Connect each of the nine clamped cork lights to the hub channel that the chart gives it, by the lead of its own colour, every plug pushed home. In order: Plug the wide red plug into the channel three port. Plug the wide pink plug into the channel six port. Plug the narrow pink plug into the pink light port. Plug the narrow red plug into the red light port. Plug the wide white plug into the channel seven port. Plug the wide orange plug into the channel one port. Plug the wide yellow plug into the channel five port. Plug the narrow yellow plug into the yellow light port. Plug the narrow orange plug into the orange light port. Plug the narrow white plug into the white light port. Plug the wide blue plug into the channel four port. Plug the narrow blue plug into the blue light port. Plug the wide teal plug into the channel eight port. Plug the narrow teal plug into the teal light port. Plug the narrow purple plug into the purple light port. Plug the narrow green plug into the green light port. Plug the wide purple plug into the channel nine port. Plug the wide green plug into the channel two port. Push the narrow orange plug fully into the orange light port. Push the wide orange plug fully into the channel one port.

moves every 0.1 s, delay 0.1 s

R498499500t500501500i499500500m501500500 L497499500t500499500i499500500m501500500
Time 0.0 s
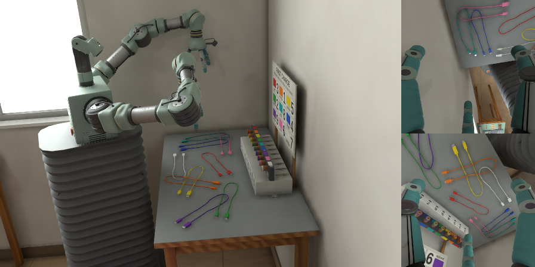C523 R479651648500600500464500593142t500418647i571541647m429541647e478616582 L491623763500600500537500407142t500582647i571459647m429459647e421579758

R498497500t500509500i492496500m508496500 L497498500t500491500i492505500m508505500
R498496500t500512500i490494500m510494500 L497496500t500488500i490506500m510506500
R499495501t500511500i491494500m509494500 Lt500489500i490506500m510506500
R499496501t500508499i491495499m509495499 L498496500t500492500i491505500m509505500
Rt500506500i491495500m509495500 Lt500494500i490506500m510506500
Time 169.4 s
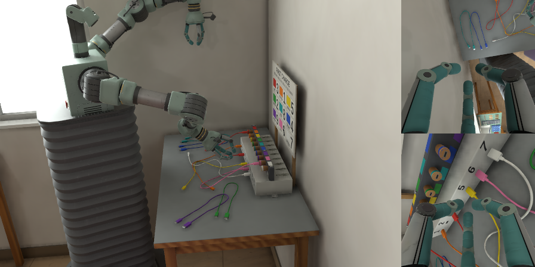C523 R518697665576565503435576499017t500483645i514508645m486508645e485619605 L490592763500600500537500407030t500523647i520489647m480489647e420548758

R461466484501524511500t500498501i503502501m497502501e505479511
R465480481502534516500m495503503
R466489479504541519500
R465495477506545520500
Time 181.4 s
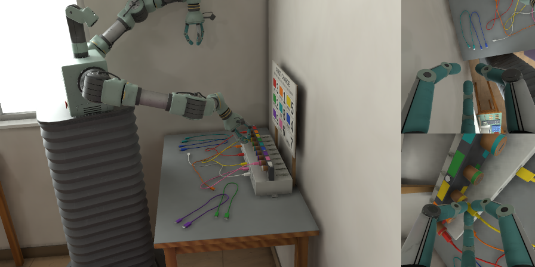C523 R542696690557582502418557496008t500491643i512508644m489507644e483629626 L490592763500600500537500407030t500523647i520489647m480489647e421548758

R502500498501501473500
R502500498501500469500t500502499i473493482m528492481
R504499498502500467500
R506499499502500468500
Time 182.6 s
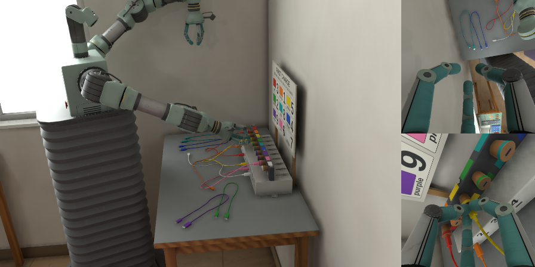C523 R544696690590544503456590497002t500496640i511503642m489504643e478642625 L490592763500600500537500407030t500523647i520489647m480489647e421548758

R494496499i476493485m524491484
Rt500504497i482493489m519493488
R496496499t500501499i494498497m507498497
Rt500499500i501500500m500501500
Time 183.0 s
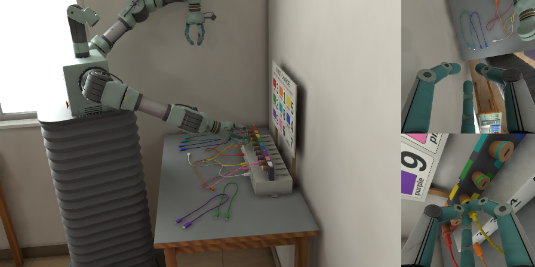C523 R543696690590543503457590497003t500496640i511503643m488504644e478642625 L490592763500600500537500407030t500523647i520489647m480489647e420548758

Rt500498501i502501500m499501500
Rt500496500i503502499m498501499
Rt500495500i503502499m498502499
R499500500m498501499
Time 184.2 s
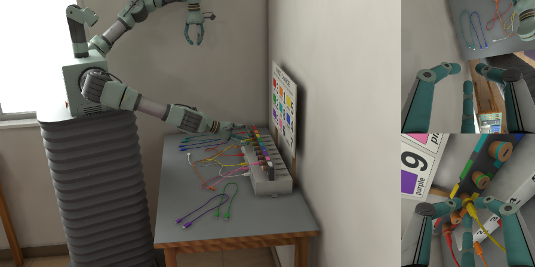C523 R543696690590543503457590497028t500478646i519511646m481510646e478642625 L490592763500600500537500407030t500523647i520489647m480489647e421548758

R498497499t500502500i499499500m502500500
R492488499t500504499i495497498m505498498
R484477497500500501500t500502500i498499500m502499500
R471466493500502507500t500504498i493496497m506497497
R461461487500504514500t500499501i501501501m499500501e507485481
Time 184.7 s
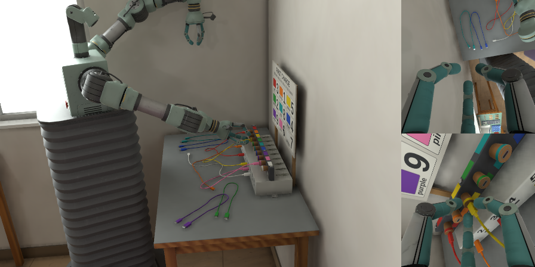C523 R540692690590544503456590497022t500481646i516509646m483509645e479641622 L490592763500600500537500407030t500523647i520489647m480489647e421548758

R455464481501507522500t500503499i496498498m504498498
R452471476501508528500t500507497i492495496m508495496
R452480473501509532500t500499501i502501502m498501502
R451487471501509535500i505503503
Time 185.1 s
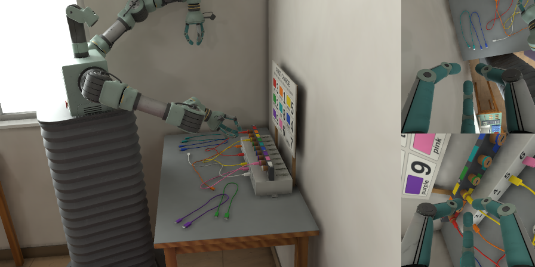C523 R526683684577563498437577502011t500485644i511506643m489506643e481637615 L490592763500600500537500407030t500523647i520489647m480489647e421548758

R450494469502510538500
R447501466504511541500i503502501m497502501
R445511463506512544500
R444521462507512545500
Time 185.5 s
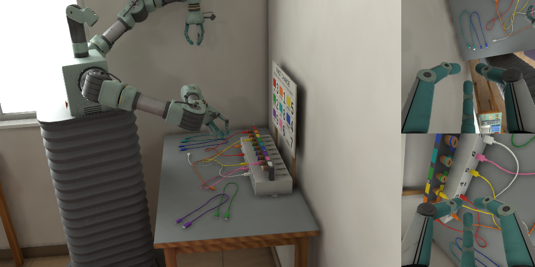C523 R510683674546589494412546512023t500480647i517510647m483510647e482632606 L490592763500600500537500407030t500523647i520489647m480489647e421548758

R451536466508510540500
R460549473507508532500
R474556483505506520500
R486555491
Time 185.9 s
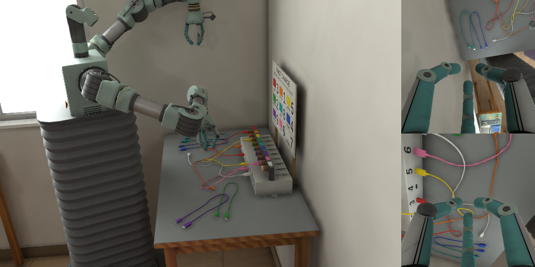C523 R494695664506600499403506524023t500480647i517510647m483510647e477637595 L490592763500600500537500407030t500523647i520489647m480489647e421548758

R494545497
R497534500
R498520500500500500500
hold
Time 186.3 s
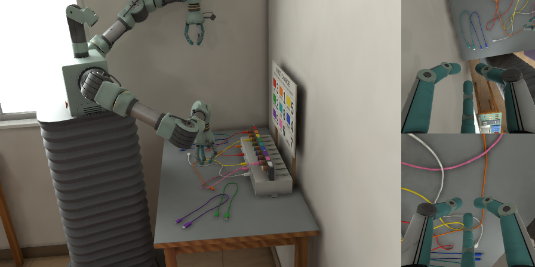C523 R492709663500600500404500526023t500480647i517510647m483510647e473645595 L490592763500600500537500407030t500523647i520489647m480489647e421548758

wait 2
R499499500500500500500
hold
R499500500
R498509501
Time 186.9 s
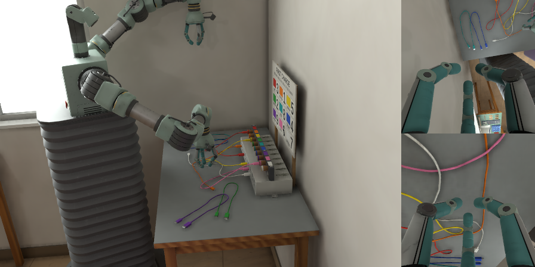C523 R492711663500600500404500526023t500480647i517510647m483510647e473645595 L490592763500600500537500407030t500523647i520489647m480489647e421548758

R497518501
R496524501
R497523501
R498518500
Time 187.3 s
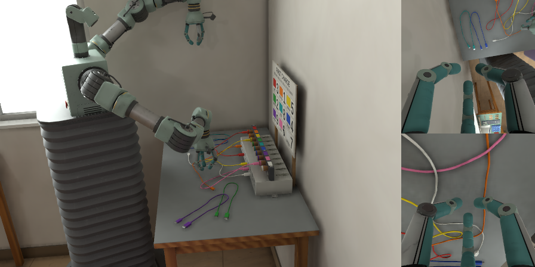C523 R492716663500600500404500526023t500480647i517510647m483510647e471649596 L490592763500600500537500407030t500523647i520489647m480489647e421548758

R497513500500500500500
R492507500500501500500
R486503501500503500500
R478501500500505500500
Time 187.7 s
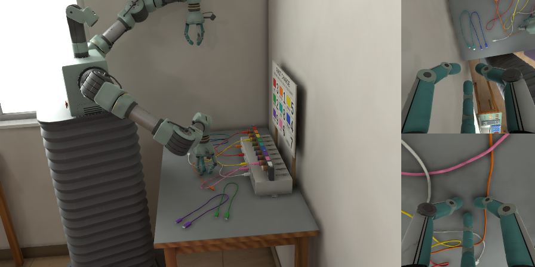C523 R491720663500600500404500527023t500480647i517509646m483510647e470651597 L490592763500600500537500407030t500523647i520489647m480489647e421548758

R471501500500507501500i501501500e493508497
R466501501500509501500
R463501503500511501500
R461501504500513501500
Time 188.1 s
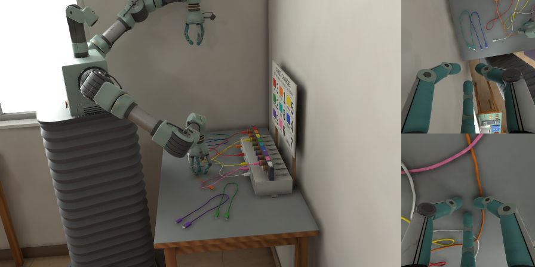C523 R483720664500600500406500534024t500480647i517510646m483510646e468653595 L490592763500600500537500407030t500523647i520489647m480489647e421548758

R460501507500514501500
R460501509500514501500
R460501512500513501500
R461501513500512501500
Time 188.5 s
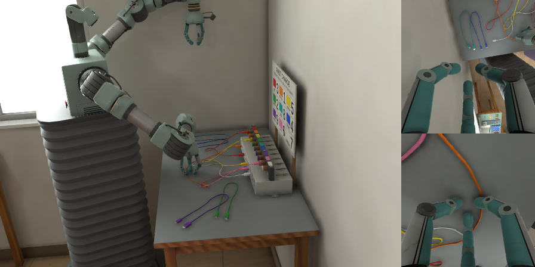C523 R472720666501600500412500547024t500480647i517510646m483510646e467655597 L490592763500600500537500407030t500523647i520489647m480489647e421548758

R462501515500511501500
R465501515500510501500
R467501515500509501500
R471501514500507501500
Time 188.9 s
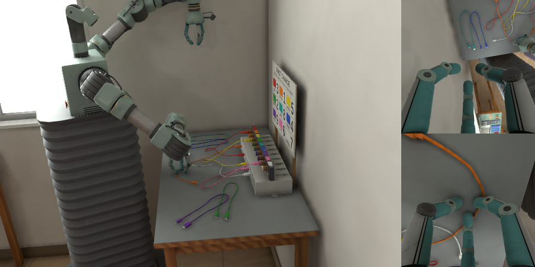C523 R461720671501600500418500557024t500480647i517510646m483510646e466658602 L490592763500600500537500407030t500523647i520489647m480489647e421548758

R475500512500505501500t500501499
R484498507
R493494501i501500501
R501486496m502504500
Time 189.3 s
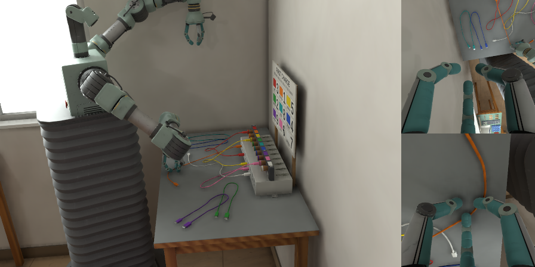C523 R455720674500600500421500562024t500481646i517510646m481507646e466659605 L490592763500600500537500407030t500523647i520489647m480489647e421548758

R508479493t500500501m502503500
R515476489500503500500m501501500
R520478485501506501500e508484483
R526481480501509501500m500499500e506484476
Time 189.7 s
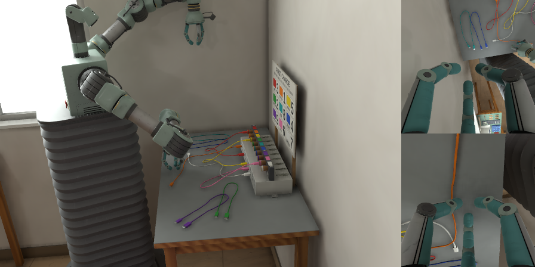C523 R458715672500600500422500563024t500481647i518510647m483511646e469654602 L490592763500600500537500407030t500523647i520489647m480489647e421548758

R531483476501511501500e503484471
R535488473501513501500
R535494472501513501500
R532501474501513501500
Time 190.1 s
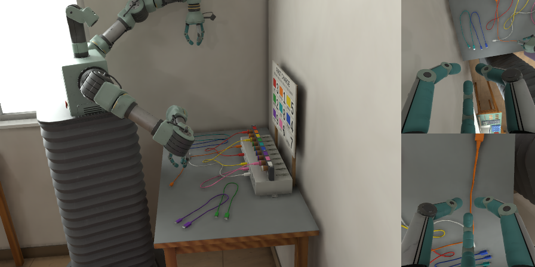C523 R467710665499600502430498572024t500481647i518510647m483510646e469650592 L490592763500600500537500407030t500523647i520489647m480489647e421548758

R527505478501511501500
R518504485
R510502492
hold
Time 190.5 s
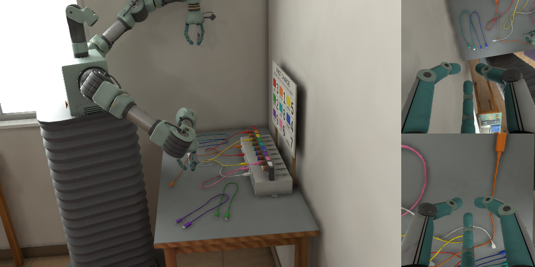C523 R476712658498600503439496579024t500481647i518510647m483510646e468648587 L490592763500600500537500407030t500523647i520489647m480489647e421548758

hold
hold
hold
R499487500
R497475499500502500500
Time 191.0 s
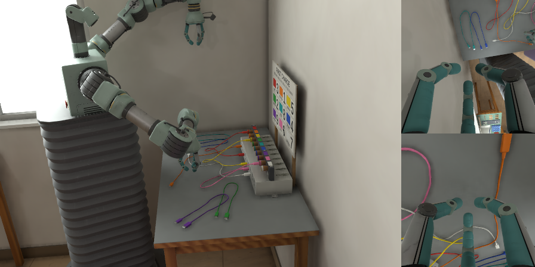C523 R476712658498600503439496579024t500481647i518510647m483510646e468648587 L490592763500600500537500407030t500523647i520489647m480489647e421548758

R491468494500511500500
R481470488500521500500
R474481482500532500500
R469492479500540500500
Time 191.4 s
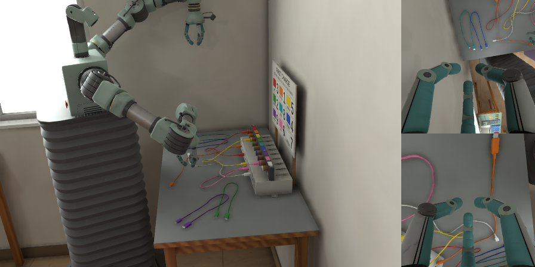C523 R474703656498600503450496586024t500481647i518510647m483510646e469642583 L490592763500600500537500407030t500523647i520489647m480489647e421548758

R467504477500546501500e487503478
R467512477500548501500e483508478
R469517478500545501500e481512480
R474519480500539500500
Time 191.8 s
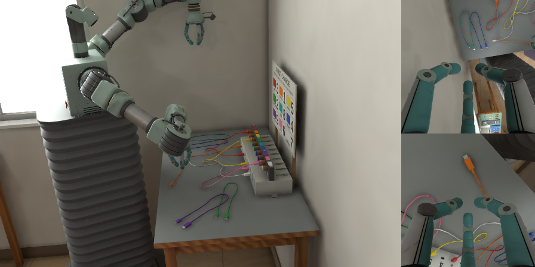C523 R464705649500600504495496600024t500481647i518510647m483510646e465643576 L490592763500600500537500407030t500523647i520489647m480489647e421548758

R480519484500530500500
R486517488500520500500
R492512493500512500500
hold
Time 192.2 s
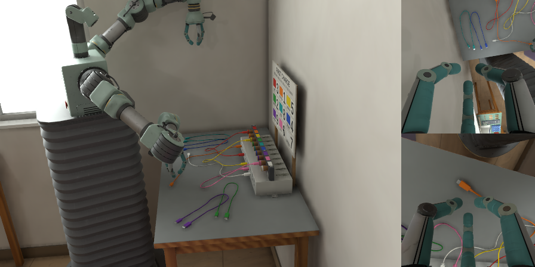C523 R458711644501600504527496596024t500481647i518510647m483510646e460646572 L490592763500600500537500407030t500523647i520489647m480489647e421548758

hold
hold
hold
R494505499500501500500
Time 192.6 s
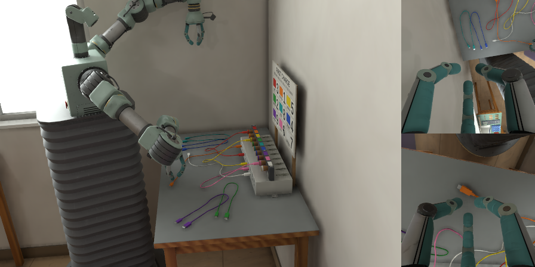C523 R457712643501600504530496595024t500481647i518510647m483510646e459647571 L490592763500600500537500407030t500523647i520489647m480489647e421548758

R489511497500502500500
R487515496
R489516497500502500500
R493515499
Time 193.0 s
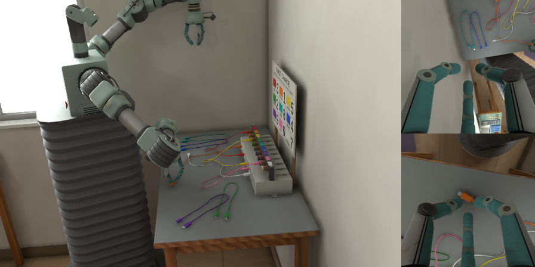C523 R454716642501600504532496595024t500481647i518510647m483510646e457649570 L490592763500600500537500407030t500523647i520489647m480489647e421548758

R496514500
R498512500
R498510500t500503500i497498500m503498500
R499507500t500505498i494497497m505497498
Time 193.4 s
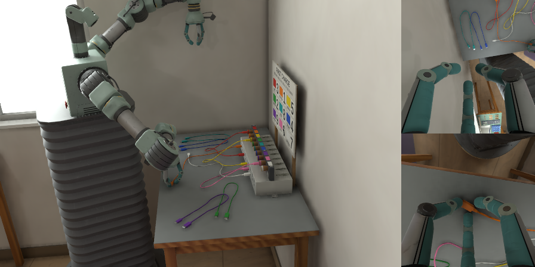C523 R454720642501600503533497594023t500481646i517510647m483510646e455651570 L490592763500600500537500407030t500523647i520489647m480489647e421548758

Rt500506498i492496496m507496497
Rm505497497
Ri495497498m504497498
Rt500504499i495497498m505497498
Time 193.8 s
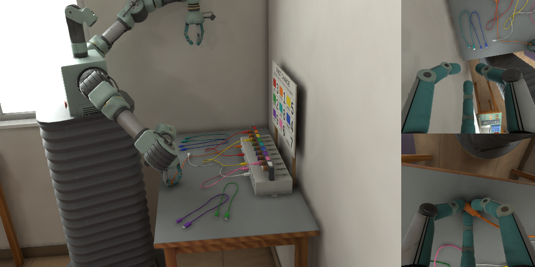C523 R454721641501600503533497594014t500485645i513507645m487507645e455651570 L490592763500600500537500407030t500523647i520489647m480489647e421549758

Ri494497498m506497497
R499498502t500505499i493497497m507497497
R499493502t500506498i492496496m508496496
R499488502t500507497i491495495m509496495
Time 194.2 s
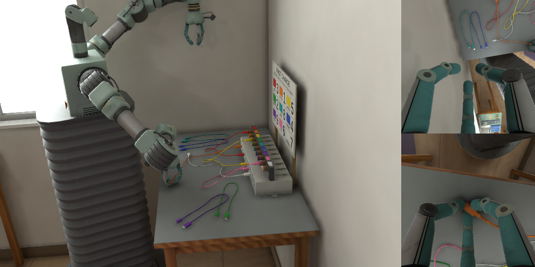C523 R454721641501600503533497594012t500486645i512507645m488507645e455651571 L490592763500600500537500407030t500523647i520489647m480489647e421549758

R499483501t500507497i490495495m510495495
R499481501i489495494m512496494
R499483500t500503499i487496493m513496493
R499488500i486496492m514496492
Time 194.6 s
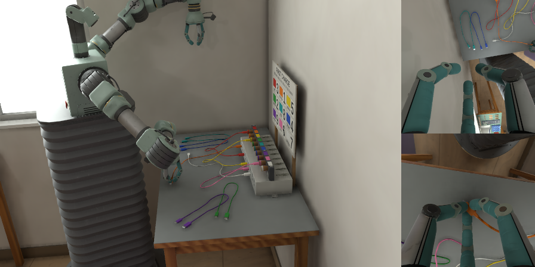C523 R454716642501600504533496594007t500491643i512505644m488505644e457649570 L490592763500600500537500407030t500523647i520489647m480489647e421548758

R499493500t500504498i485496492m515496492
Ri484496491m516496491
Rt500505497i483495490m517495490
Rt500506497i481495489m518495489
Rm519495489
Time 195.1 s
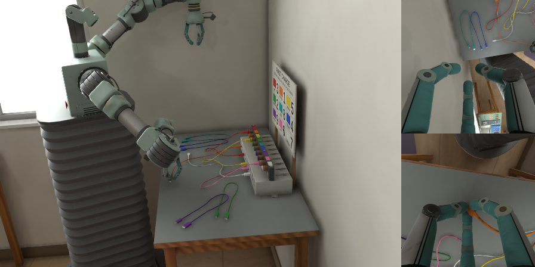C523 R454714642501600504533496594006t500491643i511505644m488505644e457648570 L490592763500600500537500407030t500523647i520489647m480489647e421548758

R499498502
R502493510499497500500t500505497m519496489
R506488522497493500500i481496489
R512480539494484501500i480496489
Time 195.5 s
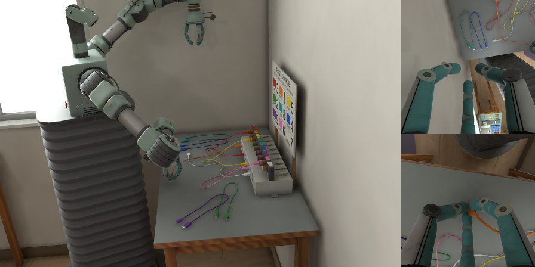C523 R454714643501600503532497595006t500492642i511505644m489505644e459648573 L490592763500600500537500407030t500523647i520489647m480489647e421548758

R516473553490474502500t500504498m520496489
R519469560487465502500
R521468561484460501500
R523469559484457499500i480496488e536472595
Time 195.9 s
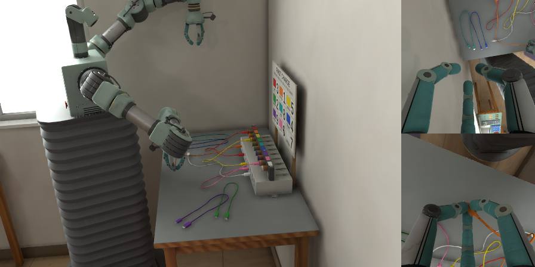C523 R459706658499600493505507600006t500492642i511505644m489505644e474645597 L490592763500600500537500407030t500523647i520489647m480489647e421548758

R524469557484456497500i479496488m521496488e526472591
R527470555485456495500t500503498e516474583
R530471553485456493500e509476575
R534474550486456491500t500503499e503479565
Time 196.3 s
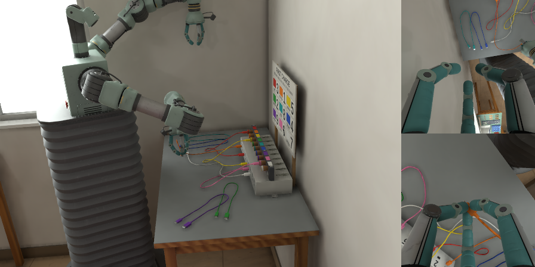C523 R468697676509597478459524588006t500492642i511505644m489505644e481636624 L490592763500600500537500407030t500523647i520489647m480489647e421548758

R538476546488456490500e500481553
R544479541490457489500t500502499i478496487e499484538
R548482535491459488500e498492524
R548487528493463489500m521497488
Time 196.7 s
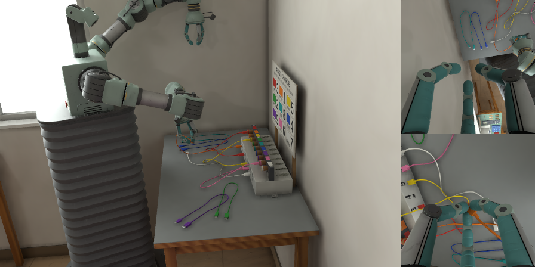C523 R482690690530592474428540556006t500492643i511505644m489505644e481630638 L490592763500600500537500407030t500523647i520489647m480489647e421548758

R546490522495467489500
R542494515497473491500
R540496510498477492500t500501500i478497488
R538498507499480493500
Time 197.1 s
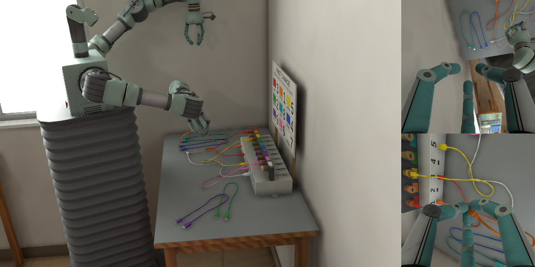C523 R497687698547586483417550526006t500492642i511505644m489506644e479635638 L490592763500600500537500407030t500523647i520489647m480489647e421548758

R539500506500481493500
R542502505500481493500i478497487m522497488e495517485
R546504505501482492500
R552508504501484493500m522498488
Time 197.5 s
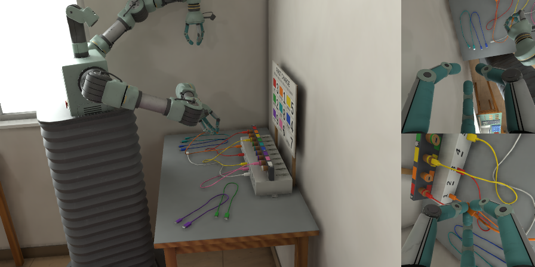C523 R510688700555583492417556508006t500492643i511506644m489506644e478640634 L490592763500600500537500407030t500523647i520489647m480489647e421548758

R557512504501487494500t500500499
R557516504501491496500t500499500i478498487
R552517503i478498488m521498488
R541515503
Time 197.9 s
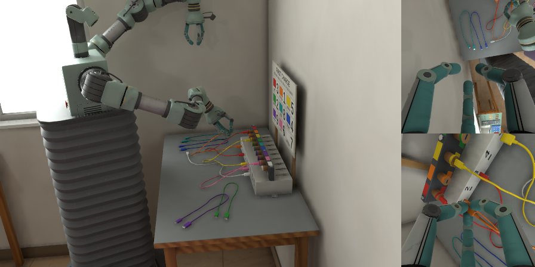C523 R527692702560580500420560497007t500491642i511506644m489506644e478640633 L490592763500600500537500407030t500523647i520489647m480489647e420548758

R529511502
R517507500
Rm522497488
hold
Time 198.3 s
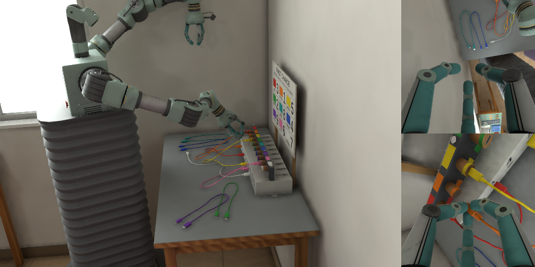C523 R537696703561579501421561497007t500491643i511506644m489506644e478639636 L490592763500600500537500407030t500523647i520489647m480489647e420548758

hold
hold
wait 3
R498498499
hold
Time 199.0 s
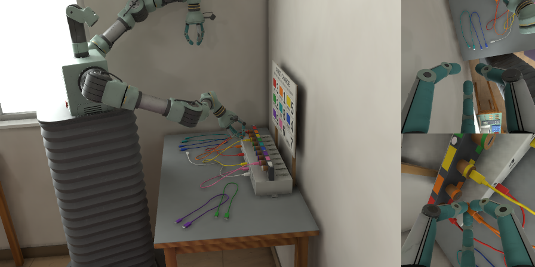C523 R537696702561579502421561497007t500491643i511506644m489506644e478639636 L490592763500600500537500407030t500523647i520489647m480489647e420548758

Rt500499501i478497487
hold
hold
R504498499499500502500
R508497499
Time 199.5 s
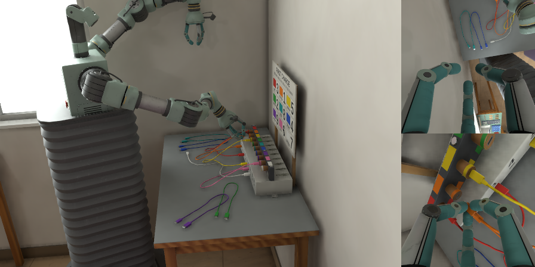C523 R538696702561580501421561497007t500491643i511506644m489506644e478639636 L490592763500600500537500407030t500523647i520489647m480489647e420548758

R510497499498500502500
R508498499m522497487
R506498499
R505498499
